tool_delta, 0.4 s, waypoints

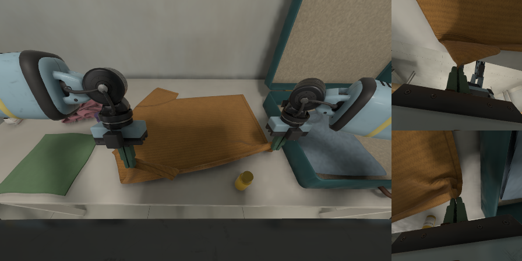R 298 417 255, 1 98 -18, 100 -1 -1, 3. L -185 345 158, 0 91 -43, 100 0 0, 2. Base. Head 0 52. Camera 495, 0 78 62, 100 0 0

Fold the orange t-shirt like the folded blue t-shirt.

R530500493500491500502 L551494473500511500498 B500500500 E501500
